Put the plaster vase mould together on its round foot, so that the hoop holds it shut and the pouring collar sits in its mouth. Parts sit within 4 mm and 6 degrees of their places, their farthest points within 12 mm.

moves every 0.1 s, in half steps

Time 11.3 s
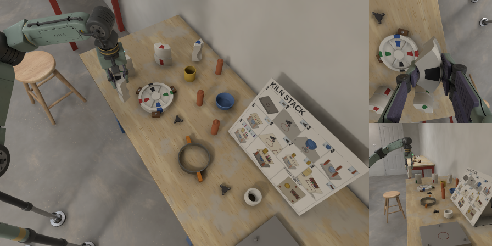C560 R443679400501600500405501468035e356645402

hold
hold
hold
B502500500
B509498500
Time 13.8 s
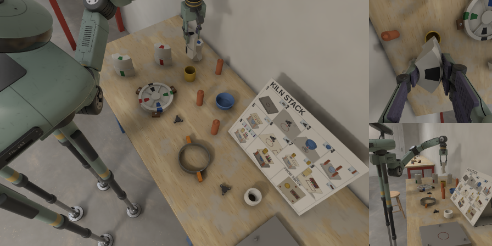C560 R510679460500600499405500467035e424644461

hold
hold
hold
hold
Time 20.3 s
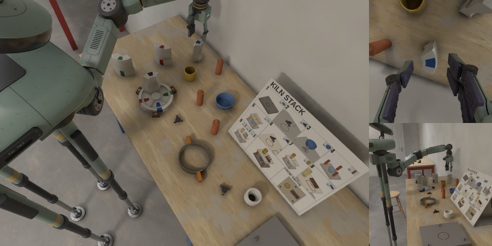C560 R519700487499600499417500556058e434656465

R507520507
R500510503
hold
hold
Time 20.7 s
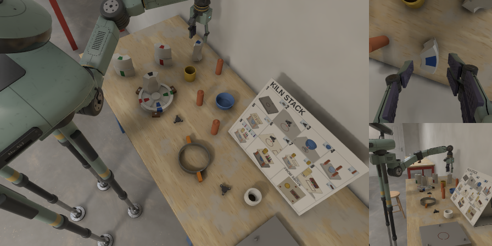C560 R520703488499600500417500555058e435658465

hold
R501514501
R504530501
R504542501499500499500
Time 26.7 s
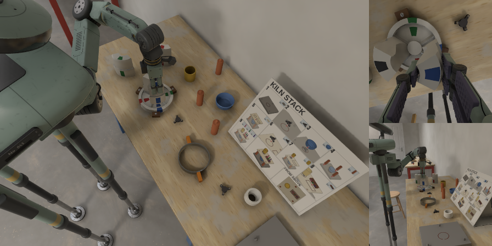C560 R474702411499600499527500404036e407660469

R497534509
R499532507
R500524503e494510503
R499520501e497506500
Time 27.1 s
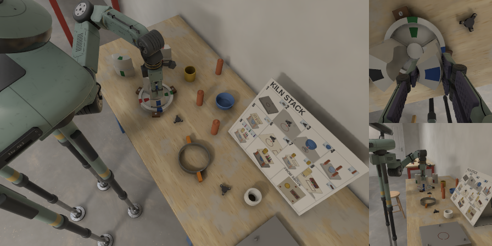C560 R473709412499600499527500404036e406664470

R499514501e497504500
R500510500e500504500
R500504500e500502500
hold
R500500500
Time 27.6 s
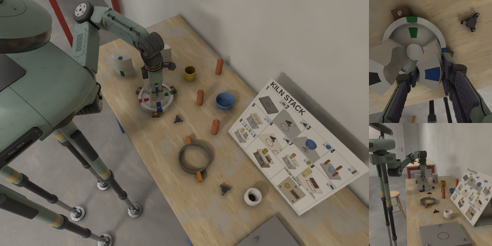C560 R473711413499600499527500404036e406665470

hold
R500500500500500500515
hold
hold
hold
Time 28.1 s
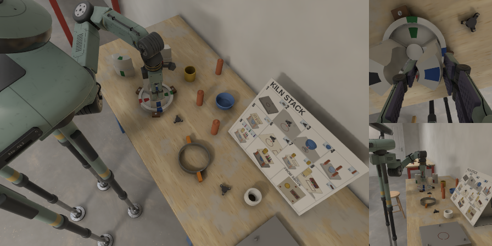C560 R473711413499600499527500404048e406665470

hold
hold
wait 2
R500480500
R500460500
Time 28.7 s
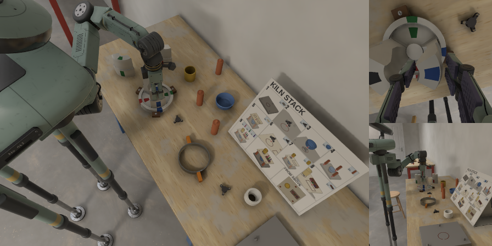C560 R473709413499600499527500404051e406665470

R500440508e496472493
R500436517500492500507e488466489
R501446534500460500500e470462485
R502470544500428500500e456458480
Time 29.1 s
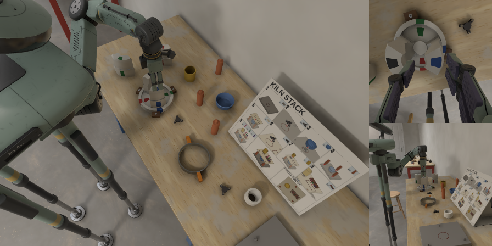C560 R473697416499600499537500407056e403659468

R501484545500408500500e449454476
R501492540500404500500e453452471
R501496534500404500500e461460474
R501496534500404500500e474482486
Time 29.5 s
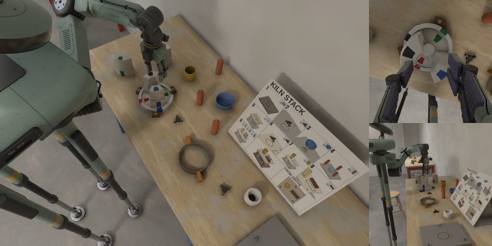C560 R474695424500600499583500444058e393649463

R501498534500404500500e481490490
R502500535500402500500e484500496
R501500534500402500500e490506499
R501500534500404500500e489502497
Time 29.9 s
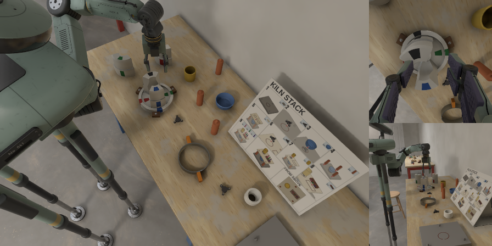C560 R474695432500600498598500520058e390649462

R501500534503404500500e490498496
R502500532503406500500e491494495
R502500532500406500500e496506501
R501500534500404500500e491498497
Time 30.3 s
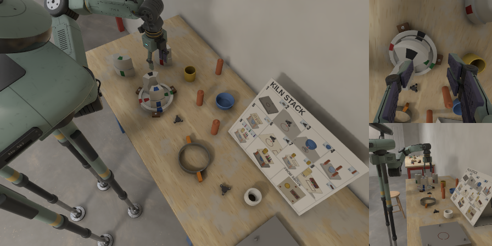C560 R475695439501600500562500578058e388649461

R501500534500404500500e494504500
R501500534500404500500e494494494
R501500534500402500500e497504500
R501500534500404500500e496496496
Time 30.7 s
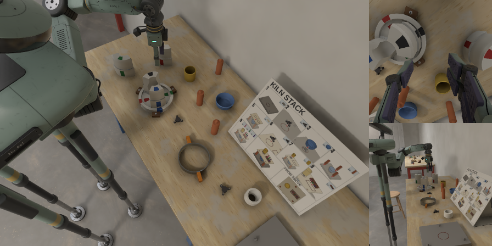C560 R475695446501600500496500600058e386649461

R502500532500404500500e499504501
R501500534501404501500e499496499
R501500534500402500500e501506504
R501500534501404499500e499498499
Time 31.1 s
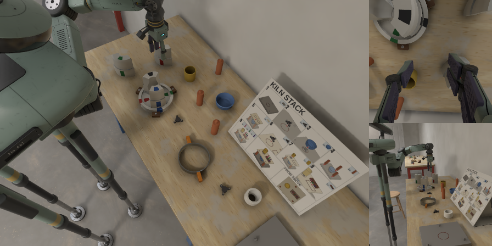C560 R475695453500600500433500574058e386649461

R501500534500404500500e501508504
R502500535500404500500e501498499
R504500534500404500500e503500500
R501500534500402500500e503498500
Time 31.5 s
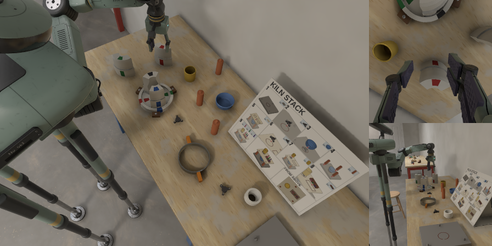C560 R476695461500600500401500514058e387649461

R501502534500402500500e501496499
R501504534501404499500e503504503
R502504532503404500500e503498500
R502504532500404500500e504500501
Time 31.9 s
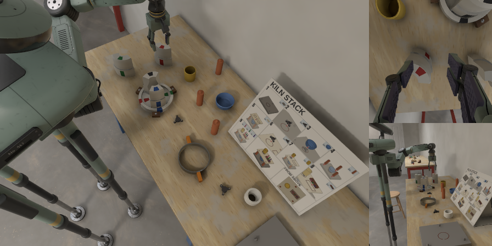C560 R476696468500600500416500446058e387649461

R501508540500402500500e504504504
R501514545500410500500
R501526545501438499500
R501532540501472499500
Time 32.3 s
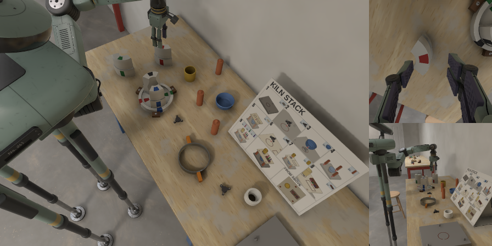C560 R476699477500600500462500408058e388650462

R501528525
R502518510
R501508501501500501500
hold
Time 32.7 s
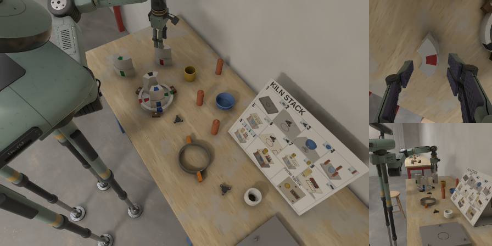C560 R477703480500600500465500406058e388652463

hold
hold
R500516500
R500532500499500499500
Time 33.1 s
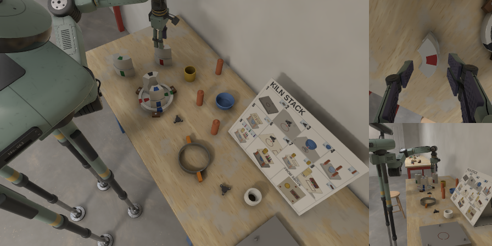C560 R477703480500600500465500406058e389652463

R500540500
R501540501
R500538500e497512503
R500534500500500500487
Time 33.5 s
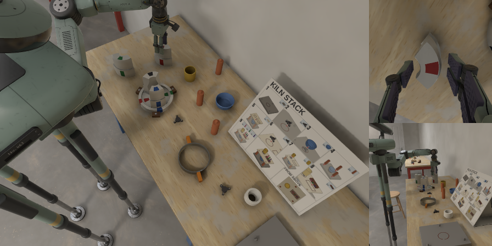C560 R477711480500600499465499406058e388656464

R500522500
R500512500
R500506500
hold
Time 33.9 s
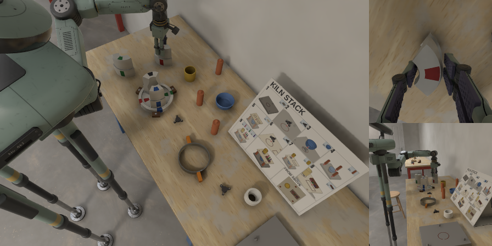C560 R477716480500600500466500406045e388657464

hold
R500500500501500499460
R500500500501500499460
R500500500500500500460
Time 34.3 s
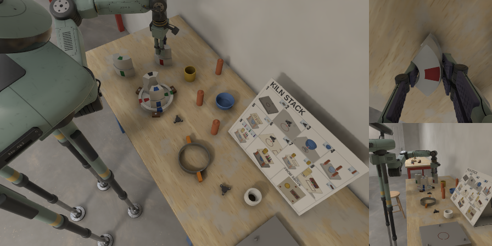C560 R477716480501600500465500406036e387658464

R500500500499500501464
hold
R500500500500500500500
hold
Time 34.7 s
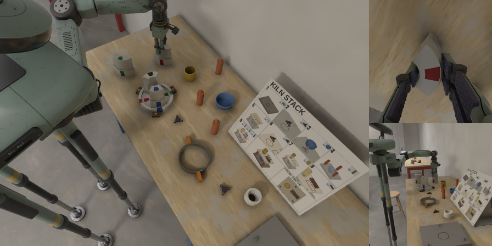C560 R477716480500600500466500406036e387658464

hold
R500488500
R500472500
R500446500
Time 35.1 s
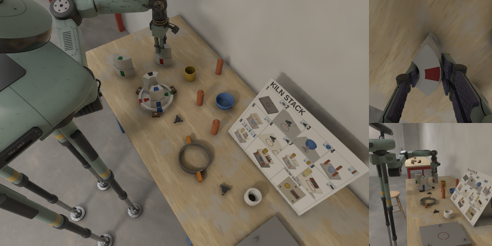C560 R477714480500600500465500406036e387657464

R499422499e505464489
R500406500e510456484
R500402500e511456483
R500402500e515458484
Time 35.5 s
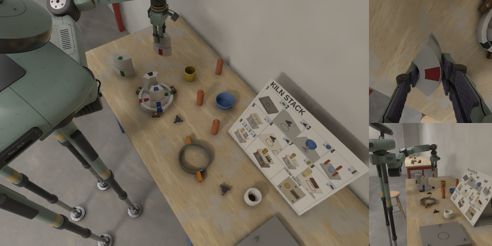C560 R476696480500600500466500406036e389649461

R500406500e515460484
R501424499e514468488
R500448500e511478491
R500472500
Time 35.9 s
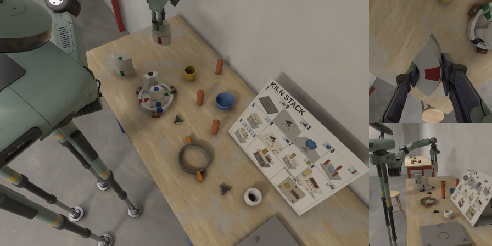C560 R477680480500600500465500406036e392642459

R500484500
R500492500
R500496500
hold
hold
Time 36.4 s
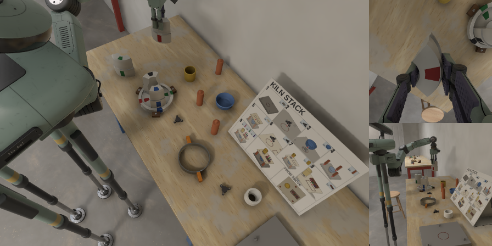C560 R477678480500600500466500406036e392642458

B498498500
B493492500
B487484500
B480475500
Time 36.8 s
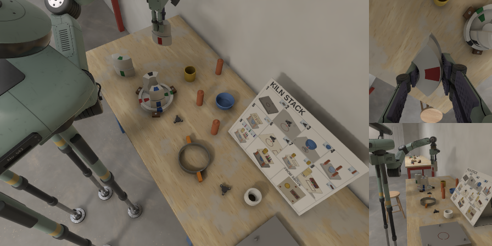C560 R478678475500600500466500406036e393642454

B475468500
B471464500
B470462500
B471463500
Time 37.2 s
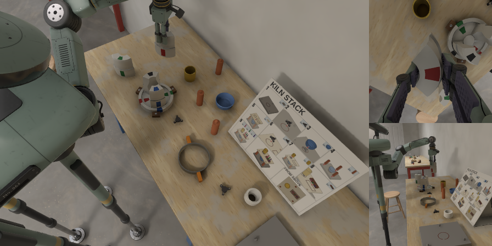C560 R482678456500600500465500406036e397642437

B473465500
B476470500
B482478500
B489486500
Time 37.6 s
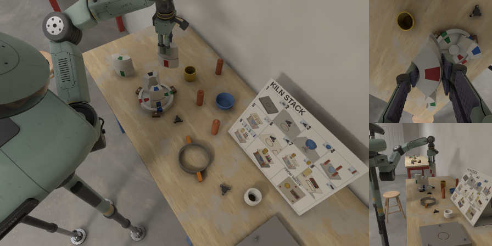C560 R486678442500600500465500406036e401641421

hold
hold
hold
hold
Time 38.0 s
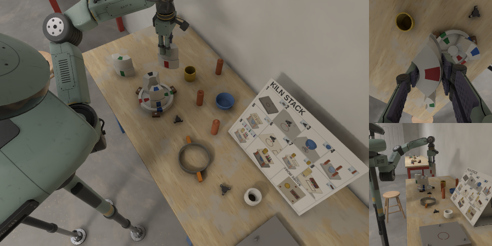C560 R486678441500600500466500406036e402642419

hold
hold
hold
R486498486500512500500
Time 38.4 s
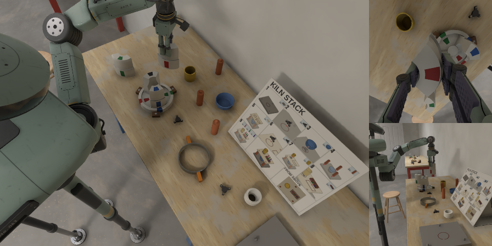C560 R486678441500600500465500406036e402642419

R465498470500526500500
R442498450500552500500
R428498436499574501500
R421500429500586503500e429538490
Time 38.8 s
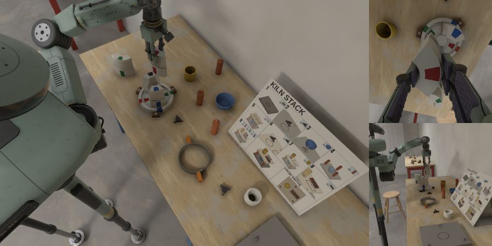C560 R473678430500600501430501429036e391646418

R419500428500584503500e430538486
R432504441499560501500e437514473
R450510454499534501500e447500469
R471512472499516501500e467500479
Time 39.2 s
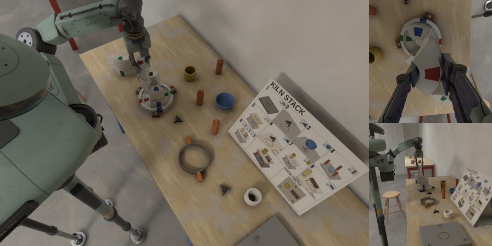C560 R461680419500600501409501459036e377650413

R487510488
R496506499499500501500
hold
hold
hold
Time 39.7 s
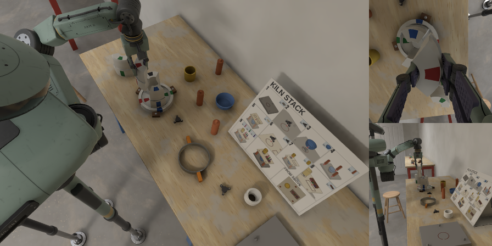C560 R460681418500600501408500461036e375651412

R501516499
R503538500
R501558501
R501568501
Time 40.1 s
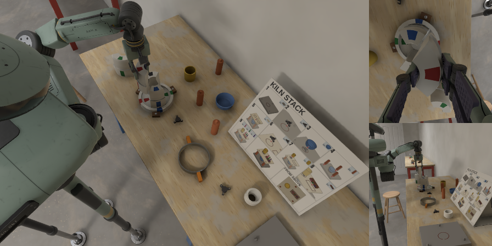C560 R460689418499600501408500461036e374655413

R501574501
R503574500
R504564501e494526506
R504552501e496520504
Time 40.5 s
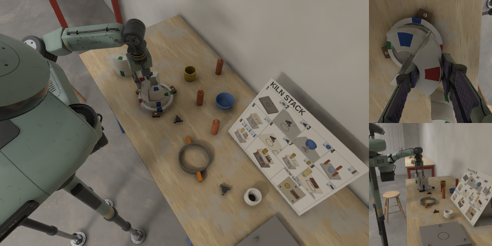C560 R461704418499600500408500461036e373662415

R506536503e499514504
R504524501e501510504
R501514501
R500510500
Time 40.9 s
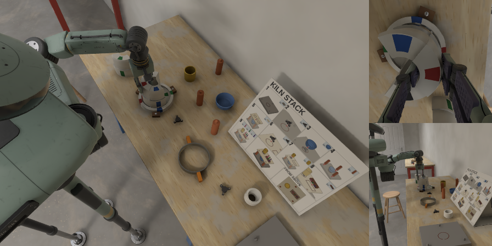C560 R461710418500600501408500461036e373664416

R500506500
hold
hold
R500498500
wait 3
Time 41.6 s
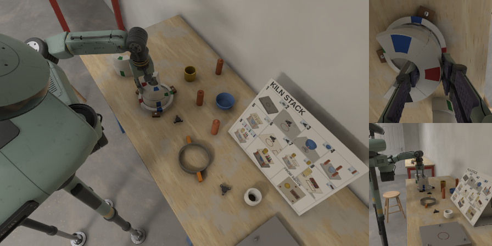C560 R461711418500600500408500461035e373665416

R500500500500500500515
hold
hold
hold
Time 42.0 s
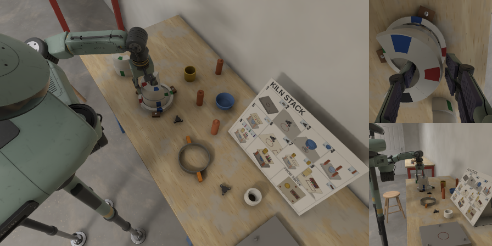C560 R461711418500600500408500461051e373665416

hold
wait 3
R500480500
R499460501
R494442506
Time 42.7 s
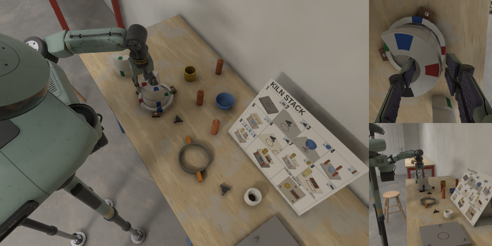C560 R461707418500600500408500461051e373663416

R488434516500496500507
R467444543500478500500
R446464568500456500500e467482468
R435484582499442499500e463486464
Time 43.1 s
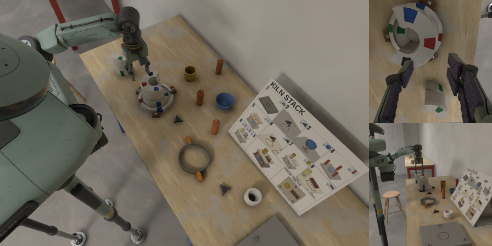C560 R455696427500600500415500447058e369659412

R432494588500436500500
R431500589500432500500
R430504591500430500500
R428510592501432501500e483492481
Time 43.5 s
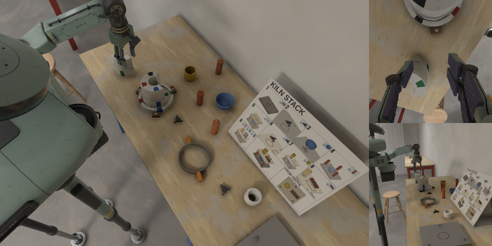C560 R441695446500600499450499413058e363658406

R435518585501442501500e490494487
R449530565501462501500
R466536545503484500500
R483530523
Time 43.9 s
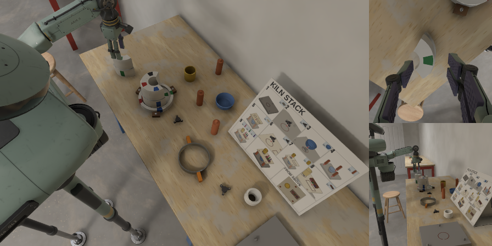C560 R430700460500600499477499403058e361659405

R495520509
hold
hold
hold
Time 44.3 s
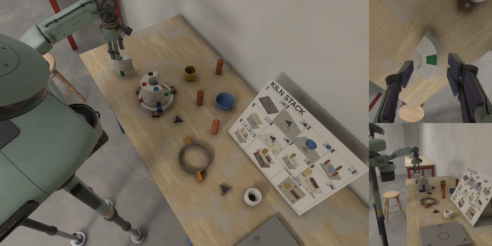C560 R429703461500600500477500403058e360661405

R500514500
R500530500499498501500
R500542500
R503542500
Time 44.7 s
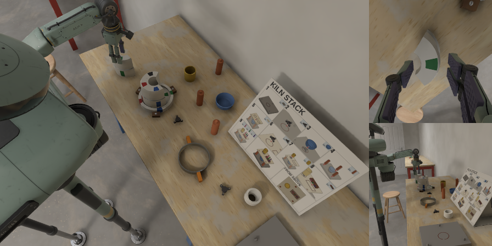C560 R429708461500600500478499402058e360663405

R501538501
R500534500500500500487e496508499
R500524500e496506499
R500512500e499502499
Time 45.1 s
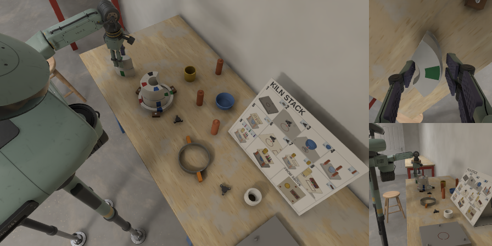C560 R429715461500600500478499402052e359666406

Re499502499
hold
R500500500500500500460
R500502500500500500460
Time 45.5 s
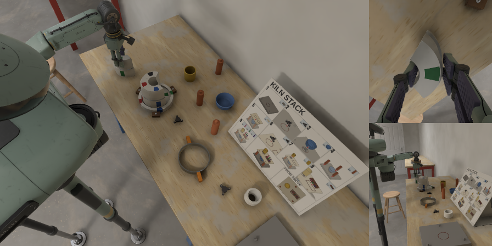C560 R429716461500600500478499402038e359666406

R500500500500500500460
hold
hold
hold
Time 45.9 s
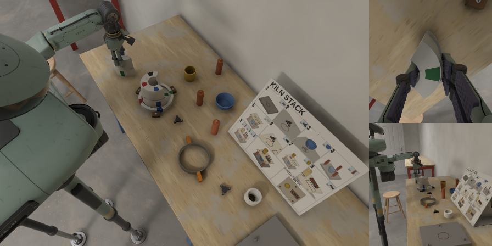C560 R429716461500600500478499402036e359666406

hold
hold
R500484500
R500462500
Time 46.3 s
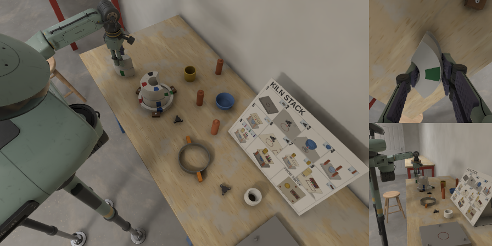C560 R429715461500600499478499402036e359666406

R500430500
R501404499500504500500
R503400497500526500500e517456500
R508410494500552500500e518466504
